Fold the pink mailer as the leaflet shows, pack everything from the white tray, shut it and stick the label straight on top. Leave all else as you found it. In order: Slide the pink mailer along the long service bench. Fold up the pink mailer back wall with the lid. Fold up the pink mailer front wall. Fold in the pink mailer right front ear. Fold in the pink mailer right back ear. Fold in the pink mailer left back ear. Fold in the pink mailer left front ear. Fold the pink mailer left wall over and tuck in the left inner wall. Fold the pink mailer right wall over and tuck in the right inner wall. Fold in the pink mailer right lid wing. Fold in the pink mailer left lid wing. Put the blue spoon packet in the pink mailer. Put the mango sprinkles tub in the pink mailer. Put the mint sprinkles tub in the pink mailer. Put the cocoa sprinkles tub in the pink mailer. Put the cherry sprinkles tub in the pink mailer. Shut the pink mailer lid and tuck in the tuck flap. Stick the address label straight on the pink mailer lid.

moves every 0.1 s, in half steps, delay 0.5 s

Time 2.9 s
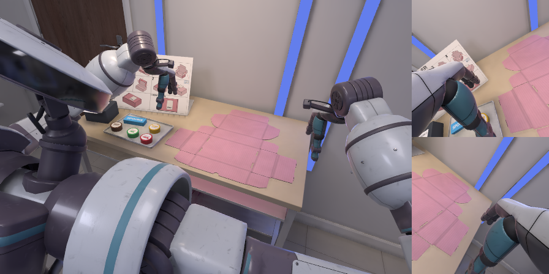C536 R595613407501600500528499596119t521486652i530630654m506630655e600605277 L467611471500600499472499404119t521514652i530370654m506370654e366622449

hold
R500494500 L500492500
R500480500e500488502 L500478500e503482496
R500462498e500474502 L500460498e501464494
R498446498e500458502 L500446498e504456493
R498444500e500450500 L498446498e508458493
R500448502e500448500 L500450502e506458493
R500458502500500500500e500454498 L500458502e501460494
R500468502e498464498 L500468500e499466494
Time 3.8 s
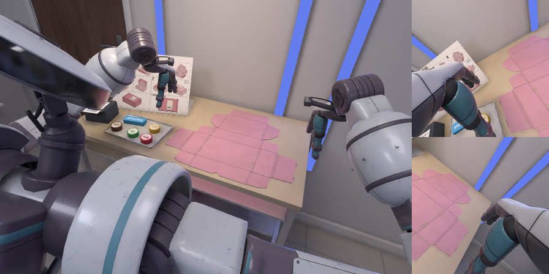C536 R595610407501600500528499596119t521486652i530630654m506630655e600604277 L467607471500600499472499404119t521513652i530370654m506370654e366621449

Re498480500 L500484500e496478491
hold
L502504502
hold
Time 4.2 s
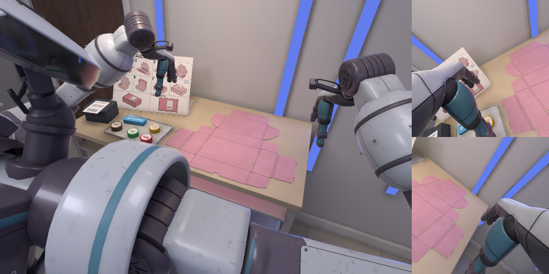C536 R595598406501600500528499596119t521486652i530630654m506630655e601593277 L467596471500600499472499404119t521514652i530370654m506370654e368611447

L500498500
R500496500
B497498498
B490492493
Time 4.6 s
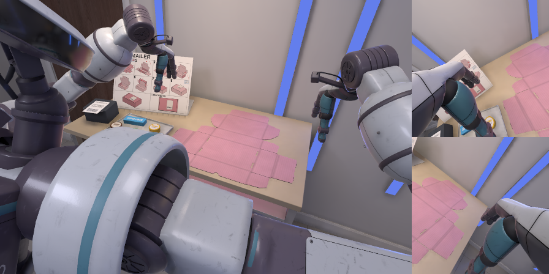C536 R595596406501600500528499596119t521486652i530630654m506630655e600588277 L467593471500600499472499404119t521514652i530370654m506370654e367606446

B481484487
B473476482
B467471478
B464469475
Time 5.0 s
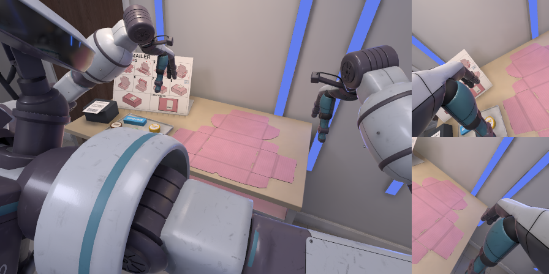C536 R595595407501600501528499596119t521486652i530630654m506630655e600588277 L467593471500600499472499404119t521514652i530370654m506370654e367606446

B465470476
B469474479
B475479483
B483486488
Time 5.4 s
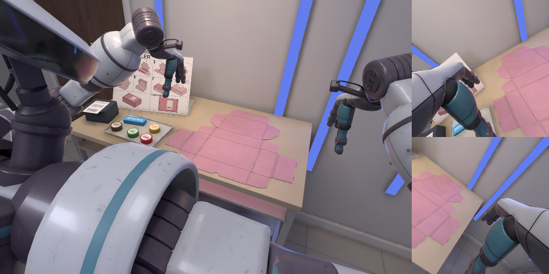C536 R604595389501600500532499595119t521486652i530630654m506630655e603588263 L479593459500600499468499405119t521514652i530370654m506370654e376606439

B493494495
hold
hold
hold
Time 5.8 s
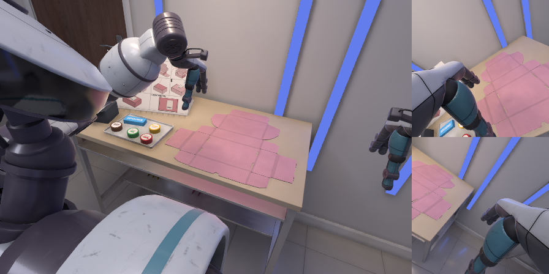C536 R618595358501600501538499592119t521486652i530630654m506630655e608588233 L498593437500600499461499408119t521514652i530370654m506370654e394606425

hold
hold
hold
hold
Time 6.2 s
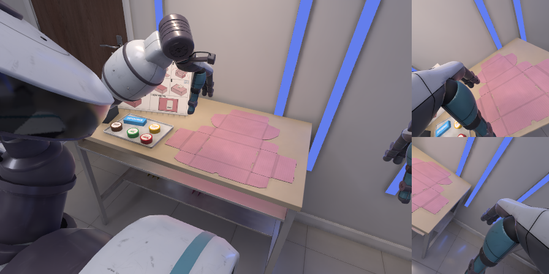C536 R621595353501600501540499592119t521486652i530630654m506630655e609589223 L501593432500600499460499408119t521514652i530370654m506370654e399606420

hold
R500500500
hold
Li499500500m500506500
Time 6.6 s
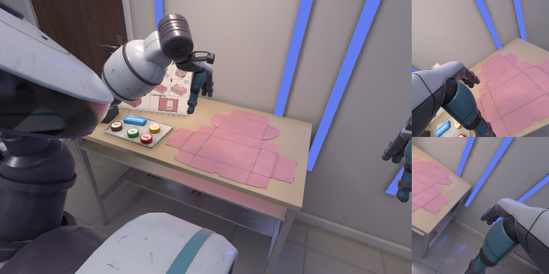C536 R621595352501600501540499592119t521486652i530630654m506630655e609588224 L501593432500600499460499408119t521514652i530370654m506370654e399606420

Li496500500m500535495
Li494500499m501565470
Li493500499m502562449
Lm503535448
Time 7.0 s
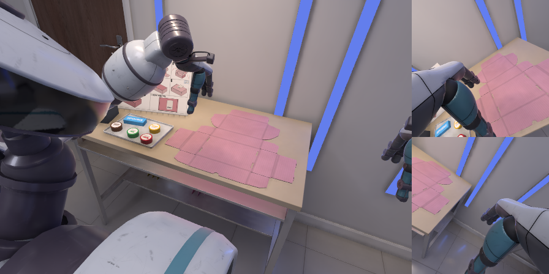C536 R620595353501600500540499592119t521486652i530630654m506630655e609588224 L501593433500600499460499408119t521514652i530370654m506370654e399606420

Lm502511469
hold
Lm500501496
hold
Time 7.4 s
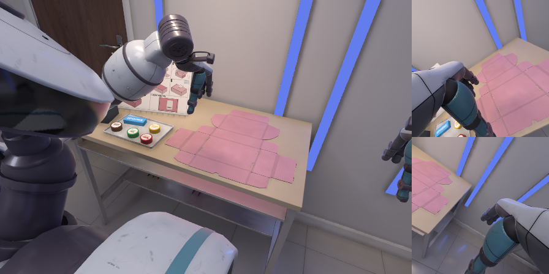C536 R621595353501600500540499592119t521486652i530630654m506630655e609588224 L501593433500600499460499408096t521514652i525371653m506424636e399606420

hold
Rt522511503i501509497m500504500
Rt559547496i503525488m500520496
Rt573583475i505534479m500537488
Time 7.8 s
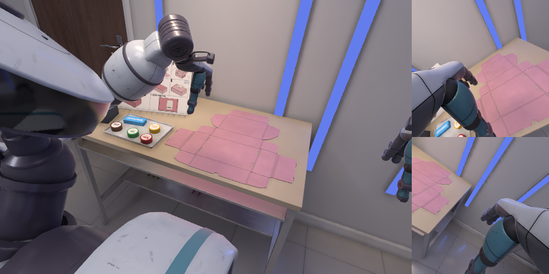C536 R621595353501600500540499592119t521486652i530630654m506630655e609588224 L501593433500600499460499408085t521514652i521370653m509445593e399606420

Rt545606450i506538470m501547477
Rt495597444i505523479
Rt473561463m500516488
Rt479525485i501503496m500508492
Rt489508496m500506494
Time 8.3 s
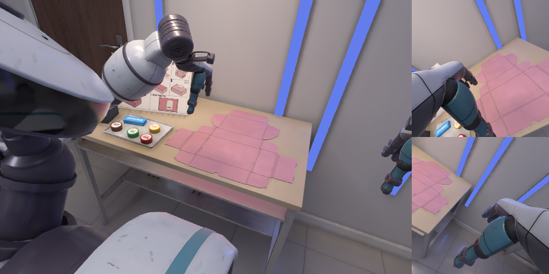C536 R621595353501600501540499592111t565513653i532646646m506644653e609588224 L501593433500600499460499408085t521514652i521370653m508445593e399606420

Rt495503499
R497504505500498500500t496502500 L497506505500502502500
R490510520496494501500 L490520518499506504500e467488503
R484518529493490503500t499501500 L484532529501508506500e446476505
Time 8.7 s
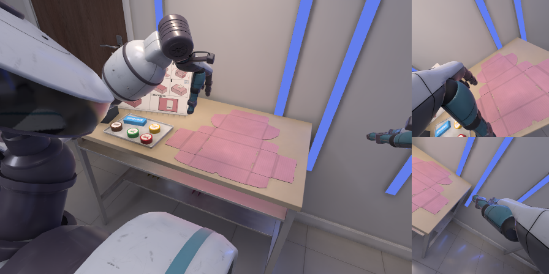C536 R621595353501600500540499592036t580623594i538675622m506685631e609588224 L501593433500600499460499408085t521514652i521370653m508445593e399606420

R481518533493488503500t501500499 L478534536501510506500e440472504
R481520533495488503500e497368505 L480536537499510506500e445476501
R483520533495488503500t499501499e496382522 L480536537499510506500e456492497
R482524537495488503500e497406536 L480538537499512506500e462504494
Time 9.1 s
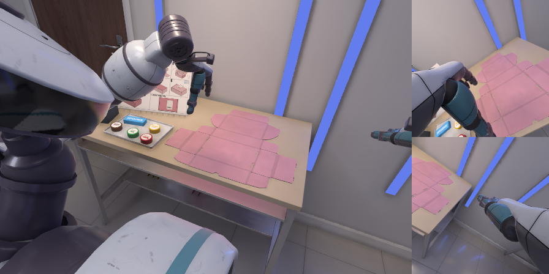C536 R620596354501600500539499592036t573627593i538677620m506690626e609588224 L501594433499600499459499409085t521514652i521370653m508445593e399606420

R484524539495488503500t499501500e496418546 L482542539501512506500
R480524545493486505500e498428557 L478544545501512506500
R474530554491482504500t499500500e498428577 L473554552500516508500
R468536563489480506500t497501500 L469562561500518510500
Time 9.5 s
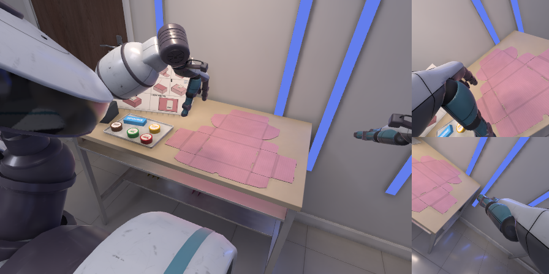C536 R616600360499600494530506595036t574627592i538677620m506690626e610560224 L496601441493600499453496412085t521514652i521370653m508445593e387601421

R466542573489478506500t499501500 L467570569500520512500
R467544581489476506500 L464574574499520514500
R466548583487476505500 L468578575499520514500
R466546585487476505500t501499500 L474580574500520510500e494526491
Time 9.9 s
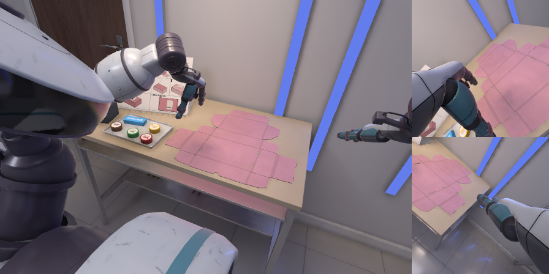C536 R612606369498599488520512597036t575627591i538677620m506690626e609541234 L492611449488599500445493417085t521514652i521370653m508445593e381602420

R466546585488474508500t499500500 L489584571501514506500
R466548587488474508500 L505584564501506504500
R467552589489476506500 L512556539
R471556588489478504500 L507522514
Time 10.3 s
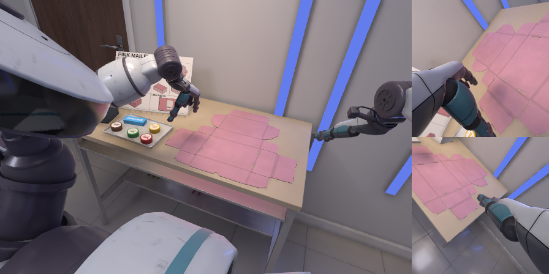C536 R605615384497597477503523597035t574628591i538677620m506690626e608527257 L484626464478598501434486426085t521514652i521371653m508445593e374605418

R487568583493484503500 L502500502
R505576573498492502500 L500496498502502498500
R511556543
R507524516502500500500
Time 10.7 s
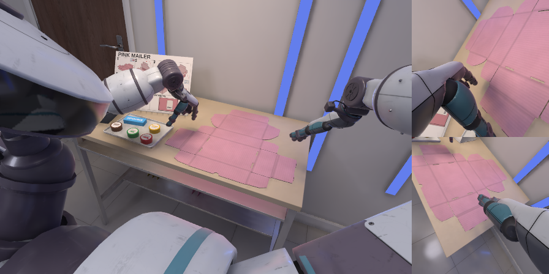C536 R597625402498594466483533593035t573628591i538677620m506690626e606527286 L482643479473596502429482432085t521514652i521371653m508445593e376611416

hold
hold
hold
L500502502
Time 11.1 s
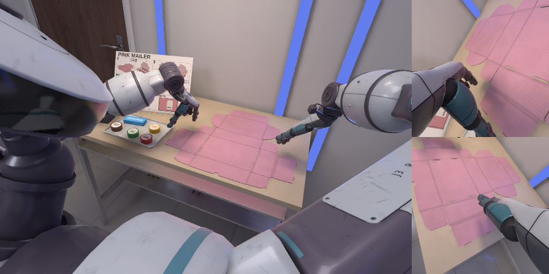C536 R595639419500592461473538588035t573628591i538677620m506690626e601537311 L483644480473596504428483432085t521514652i521371653m508445593e377612416

hold
R502502500 L500502502
R502500500
hold
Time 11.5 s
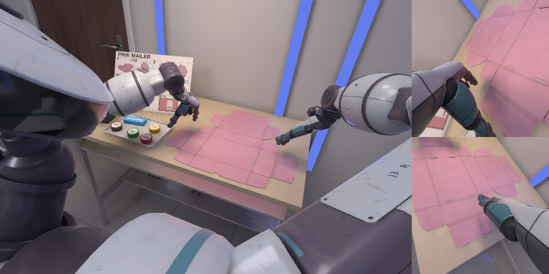C536 R596640419500592462473537589035t573628591i538677620m506690626e601539313 L483644479473596504428483432085t521514652i521371653m508445593e377612416

hold
hold
hold
hold
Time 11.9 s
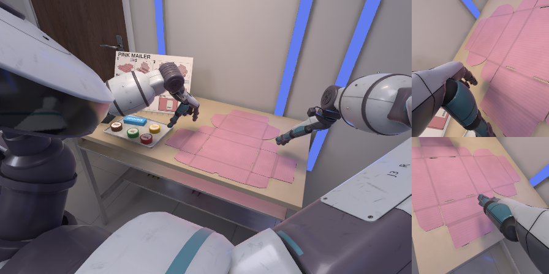C536 R596640420500592462473537589035t573628591i538677620m506690626e601539313 L483644480473596504428483432085t521514652i521371653m508445593e377612416

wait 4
R502532502e507530504 L500536498
R502560502e511548508 L499568494
R502560500e508542510 L499566494
R498532502500500500500 L501534496
R489512494 L502512488
R482504486 L503502478
R488502479500496500500m501499501 L502502472500502500500
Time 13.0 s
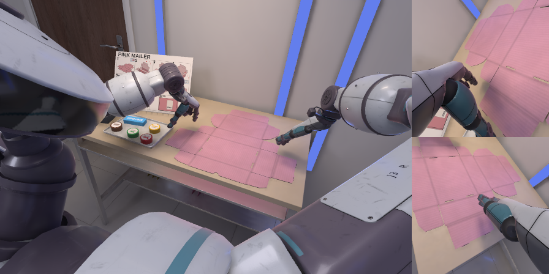C536 R596642420500592462473537589035t573628591i538677620m506690626e601541314 L483646479474596504428483432085t521514652i521371653m508445593e377613416

R500502471500490498500 L499502467500504500500
R509502459500484498500 L495502456500506500500i501501501
R513500448498480498500m501498502 L493500445500508502500
R515500440498478498500 L490500439498510502500
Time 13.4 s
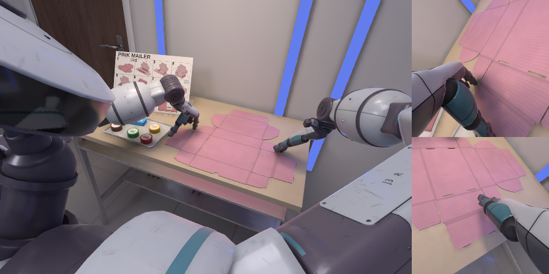C536 R595651420500592462473537589035t573628591i538677620m505690625e602547314 L483655478473596504428483432086t521514652i521370652m508445593e375617414

R513500439500476498500m501498502 L490502439498510502500e471500492
R514502444500476498500m501498502 L492502441498510500500i501501500
R513500446498478498500 L492502441498510500500
R513500446498478498500 L490502441498510502500i502501500
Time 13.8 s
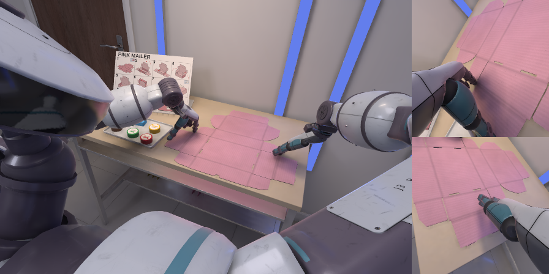C536 R595651414504593463468536587036t573628591i538677620m506691624e604546309 L483656471474596505427484434086t521514652i521370652m508445593e372618412

R511500447498478498500m501499502 L491502443498508502500
R511502457498482500500m501499502 L493502454498506502500
R508502471498488500500m501499501 L495502466498506502500i501503501
R503502484498494500500m501499501 L498502481i501505502
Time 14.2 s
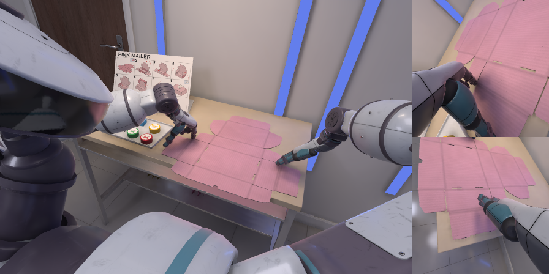C536 R598651401512593465454536581035t573628591i538677620m506689626e609546297 L481655458474596508422484439085t521514652i521371653m508445593e366619410

Rm501500500 Li501506502
Li501507502
Li501507502
Li501508502
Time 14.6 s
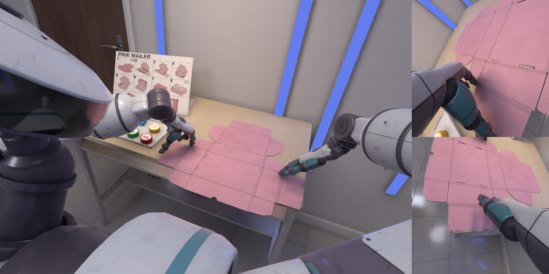C536 R601651390518593468443536574035t573628591i538677620m506689627e612547288 L479655446475596509419484444085t521514652i522371652m508445593e361620408

Li501508502
Li501508502
Li501508502
hold
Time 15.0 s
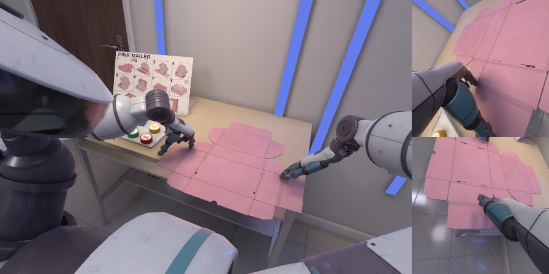C536 R601651388519593468441537572035t573628591i538677620m506689626e612547286 L479655443475596509418484445084t521514652i522374653m508445593e360621407

L498506502
Rm501500500
Rm500500499
hold
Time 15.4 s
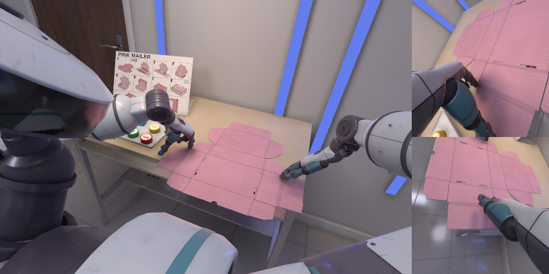C536 R601651388519593468441537572035t573628591i538677620m507689626e612547286 L479655443476597509418485445081t521514652i522379655m508445593e360621407

Li501504501
Rm500499502
Rm500500501
Rm500499502 Li501503501
Rm500500501
hold
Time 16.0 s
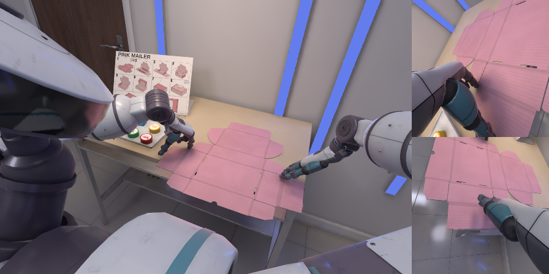C536 R601651388519593468441537572035t573628591i538677620m507689625e612547286 L479655443476597509418485445080t521514652i522381655m508445593e360621407

Rm500501499 Li501502500
Li501501500
hold
Rm500499500
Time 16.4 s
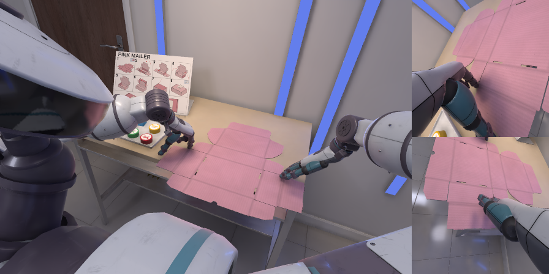C536 R601651388519593468441537572035t573628591i538677620m506689626e612547286 L479655443476597509418485445080t521514652i522381655m508445593e360621407

Rm500501498
Rm500500498
Rm500502496
Rm500502496
Rm500503495
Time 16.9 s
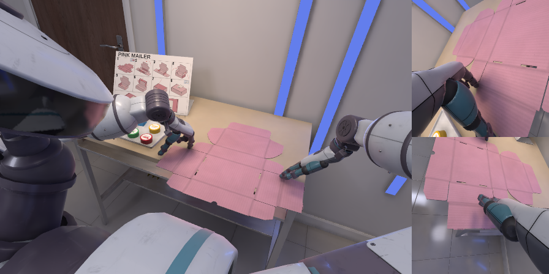C536 R601651388519593468441537572035t573628591i538677620m506689627e612547286 L479655443476597509418485445081t521514652i522380655m508445593e360621407

Rm500503494
Rm500503493
Rm500504492 Li501502501
Rm500505491
Rm500501499 Li501501500
R506494501500498500500m500499503 L498500502
R526470503504496503500m500497505 L495480503i501500500
R548448504511496506500m500497504 L501460496502504502500i501501500
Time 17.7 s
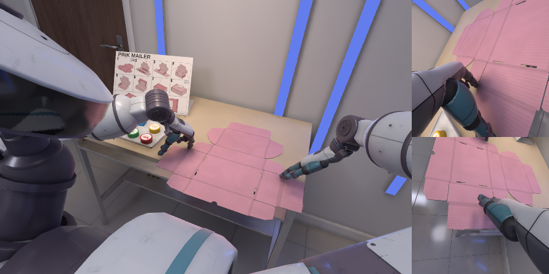C536 R601651388519593468441536572035t573628591i538677620m506690626e612548286 L479655443476597509418485445081t521514652i522380655m508445593e360621407

R563446501520494512500 L528460463520518500500i499494499e508484510
R570456498527490516500 L556478426537534500500i499491498
R574466497531488519500 L570486410543540499500i499492498
R567472500529488518500 L570490410545542499500
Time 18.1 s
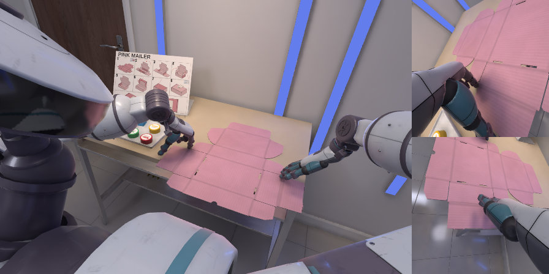C536 R602651388519593468441537571036t573628591i538677620m506692621e612547286 L479655443476597509418484445081t521514652i522380655m508445593e360621407

R540484502516494512500 L567492414546542497500
R511494504505498503500 L565494413546542497500e533520501
L563500415546542497500e533520501
L561508415547544498500e527526496
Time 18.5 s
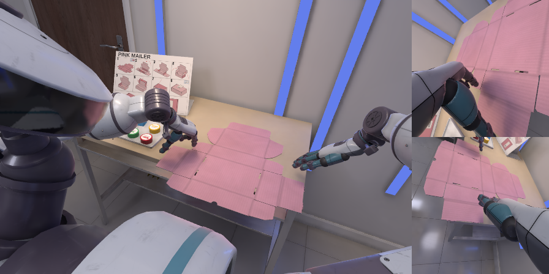C536 R613640390513597482434522572035t573628591i538677620m506689625e614551277 L484648437478594525411491455084t521514652i522374654m508445593e361619409

R500502498 L556524418547546498500e515534487
L551538421549548498500e500536482
L544550427550548496500e488536477
L534550436546544497500e485530476
